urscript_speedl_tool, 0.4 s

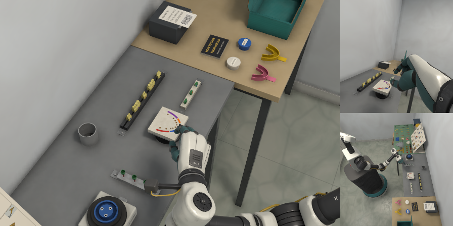R 15 905 624, -31 60 73, 35 -64 68, 9, tips 15 30 125, 15 63 126, 6 44 75, -10 40 66, -22 39 59. Base. Camera 1087, 0 79 61, 100 0 0

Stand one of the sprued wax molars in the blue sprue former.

speedl(in_tool([0.001, -0.167, 0.065, 0.71, 0.30, 0.63]), a=5)
rq_move(232)
set_thumb([0.000, 0.000, 0.000])
set_index([0.000, 0.000, 0.000])
set_middle([0.000, 0.000, 0.000])
set_ring([0.000, 0.000, 0.000])
set_little([0.000, 0.000, 0.000])
set_base([0.000, 0.000, 0.000])
